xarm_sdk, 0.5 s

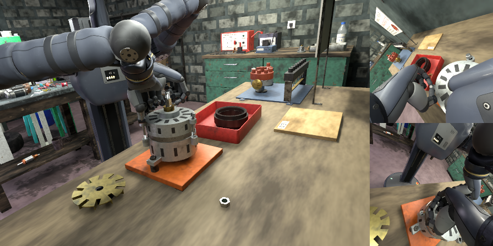R 498 -105 141, 0 1 -100, -84 54 1, 0, tips 18 36 106, 18 58 108, 7 44 74, -10 40 66, -22 39 59. L 459 16 142, 0 0 -100, -32 -95 0, 1, tips 17 -35 107, 18 -59 108, 6 -44 74, -10 -40 66, -21 -39 60. Camera 1002 -344 345, -75 55 -37, 62 78 -9
right.set_servo_cartesian([498.2, -105.1, 141.0, 179.6, 0.2, -122.6])
right.set_gripper_position(3)
right.move_thumb(17.7, 35.8, 106.2)
right.move_index(18.5, 58.5, 108.4)
right.move_middle(6.6, 43.7, 73.8)
right.move_ring(-9.9, 40.4, 66.0)
right.move_little(-21.8, 39.4, 59.4)
left.set_servo_cartesian([459.2, 15.6, 141.6, -179.9, 0.2, -18.5])
left.set_gripper_position(6)
left.move_thumb(17.2, -35.5, 106.8)
left.move_index(18.3, -58.6, 108.5)
left.move_middle(6.2, -43.8, 73.9)
left.move_ring(-9.9, -40.4, 65.9)
left.move_little(-21.4, -39.3, 59.6)

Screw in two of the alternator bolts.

right.set_servo_cartesian([499.7, -107.6, 140.7, 180.2, 0.3, -172.9])
right.set_gripper_position(1)
right.move_thumb(18.4, 45.0, 100.4)
right.move_index(20.3, 46.1, 101.0)
right.move_middle(6.6, 43.7, 70.9)
right.move_ring(-9.9, 40.4, 63.0)
right.move_little(-20.7, 39.4, 57.4)
left.set_servo_cartesian([461.2, 17.7, 140.9, -180.2, 0.0, -68.8])
left.set_gripper_position(5)
left.move_thumb(18.8, -44.7, 101.1)
left.move_index(20.4, -46.7, 102.0)
left.move_middle(6.3, -43.8, 70.9)
left.move_ring(-9.9, -40.4, 62.9)
left.move_little(-20.5, -39.3, 56.4)
